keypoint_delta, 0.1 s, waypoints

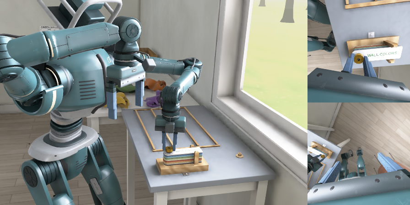R -66 309 841, 0 100 0, -53 0 -85, 110. L 74 575 1139, 0 100 0, 99 0 -11, 27. Base. Camera 668, 1 33 94, 100 -3 0

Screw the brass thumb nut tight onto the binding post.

R500500500 L500500500511500499491501501 B500500500
